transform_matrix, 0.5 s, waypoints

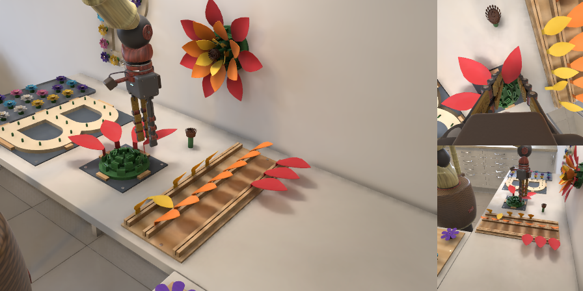R 590 96 84, 4 -10 -99, -13 -99 10, 38. Base. Camera 53 -737 647, 59 62 -51, 74 -66 6
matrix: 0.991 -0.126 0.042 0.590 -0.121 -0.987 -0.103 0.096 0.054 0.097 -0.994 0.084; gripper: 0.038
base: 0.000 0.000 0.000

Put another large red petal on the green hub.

matrix: 0.990 -0.137 0.037 0.590 -0.133 -0.986 -0.102 0.095 0.051 0.096 -0.994 0.075; gripper: 0.037
base: 0.000 0.001 0.000
